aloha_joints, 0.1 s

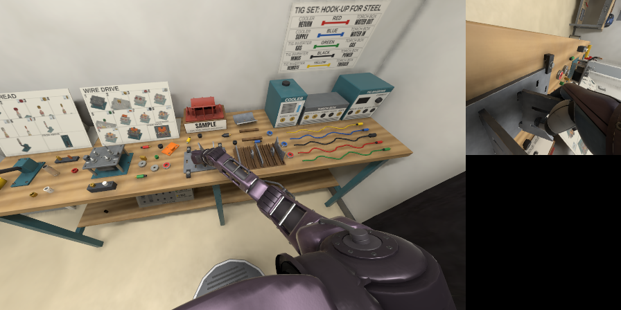R joints 34 11 -36 71 27 -40 -81, 638 -41 47, 80 -23 -55, 10 96 -26, 1, tips 12 32 104, 20 46 105, 6 46 106, -8 36 47, -18 35 43. Torso joints 781. Base. Head -19 50. Camera 124 -27 638, 61 -21 -77, -33 -94 0
[0.586, 0.198, -0.632, 1.243, 0.478, -0.705, -1.415, 0.02, 0.012, 0.032, 0.104, 0.020, 0.046, 0.105, 0.006, 0.046, 0.106, -0.008, 0.036, 0.047, -0.018, 0.035, 0.043, 0.781, 0.000, 0.000, 0.000, -0.333, 0.874]

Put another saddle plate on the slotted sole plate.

[0.569, 0.223, -0.625, 1.244, 0.569, -0.632, -1.444, 0.00, 0.012, 0.043, 0.100, 0.019, 0.040, 0.103, 0.005, 0.039, 0.102, -0.009, 0.036, 0.047, -0.018, 0.035, 0.042, 0.781, 0.000, 0.000, 0.000, -0.333, 0.874]
